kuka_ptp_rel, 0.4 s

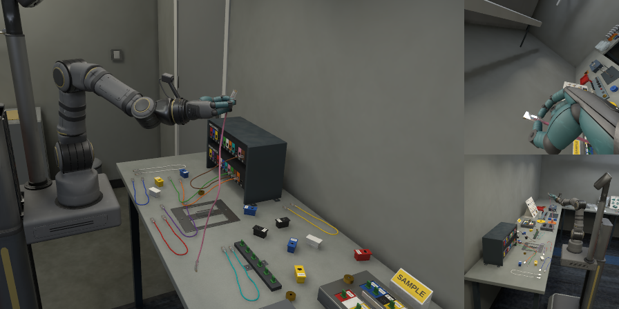R joints 85 4 22 102 130 34 -36, 399 -427 511, 98 0 19, 0 -100 -2, 2, tips 15 28 91, 16 47 92, 6 38 53. Torso joints 586. Base. Camera -6 -1192 706, 44 82 -36, 89 -45 5

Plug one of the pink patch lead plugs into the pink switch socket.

GRIP(0.0)
